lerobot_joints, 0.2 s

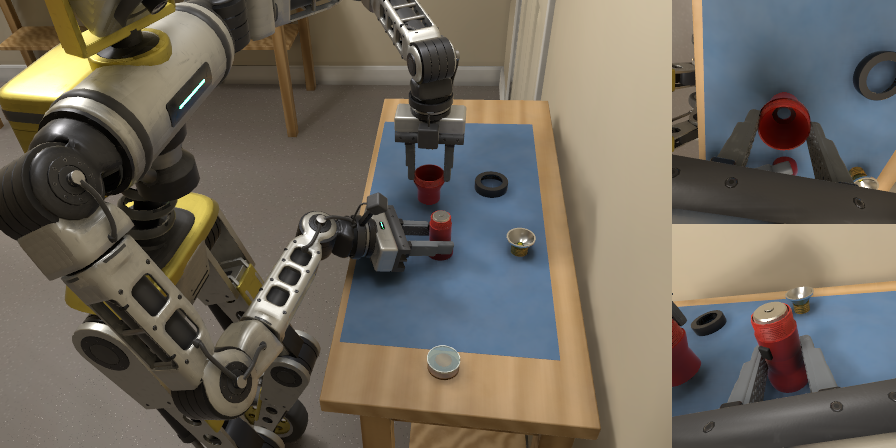R joints 29 9 -83 98 -40 -60 -103, 422 125 30, 87 42 -26, 44 -90 0, 34. L joints 88 60 -99 117 84 -80 153, 383 238 76, 0 -1 -100, 100 8 0, 50. Torso joints 430. Base. Camera 519 -628 725, -26 71 -65, 96 27 -8
{"right_j1.pos": 29.5, "right_j2.pos": 8.9, "right_j3.pos": -82.7, "right_j4.pos": 98.3, "right_j5.pos": -40.4, "right_j6.pos": -59.6, "right_j7.pos": -102.7, "right_grip.pos": 31, "left_j1.pos": 87.7, "left_j2.pos": 59.9, "left_j3.pos": -99.0, "left_j4.pos": 117.4, "left_j5.pos": 84.0, "left_j6.pos": -80.4, "left_j7.pos": 152.6, "left_grip.pos": 45, "t1.pos": 429.6, "forward.pos": 0.0, "left.pos": 0.0, "turn_left.pos": 0.0}

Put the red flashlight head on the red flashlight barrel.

{"right_j1.pos": 29.4, "right_j2.pos": 8.9, "right_j3.pos": -82.7, "right_j4.pos": 98.2, "right_j5.pos": -40.4, "right_j6.pos": -59.5, "right_j7.pos": -102.6, "right_grip.pos": 0, "left_j1.pos": 93.1, "left_j2.pos": 56.9, "left_j3.pos": -97.0, "left_j4.pos": 117.2, "left_j5.pos": 89.7, "left_j6.pos": -85.1, "left_j7.pos": 155.2, "left_grip.pos": 36, "t1.pos": 430.0, "forward.pos": -0.1, "left.pos": 0.0, "turn_left.pos": 0.0}
